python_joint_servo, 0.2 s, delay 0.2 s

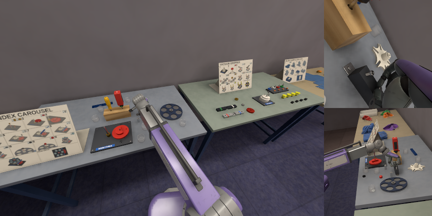R joints -27 97 114 -24 -63 6, 699 249 39, 10 -32 -94, 95 31 0, 0, tips 18 36 103, 20 56 103, 6 36 85, -9 31 77, -18 32 69. Torso joints 507. Base. Camera 40 166 644, 74 -6 -67, -8 -100 0
arm.servo_j([-0.465, 1.701, 0.114, -0.411, -1.100, 0.109])
arm.gripper.move(0.000)
arm.move_thumb(0.018, 0.036, 0.103)
arm.move_index(0.020, 0.056, 0.103)
arm.move_middle(0.006, 0.036, 0.085)
arm.move_ring(-0.009, 0.031, 0.077)
arm.move_little(-0.018, 0.032, 0.069)
torso.move(0.507)
base.move(0.000, 0.000, 0.000)

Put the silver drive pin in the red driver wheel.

arm.servo_j([-0.466, 1.710, 0.114, -0.410, -1.109, 0.104])
arm.move_thumb(0.018, 0.040, 0.101)
arm.move_index(0.021, 0.051, 0.100)
arm.move_middle(0.007, 0.032, 0.079)
arm.move_ring(-0.008, 0.030, 0.072)
arm.move_little(-0.016, 0.030, 0.062)
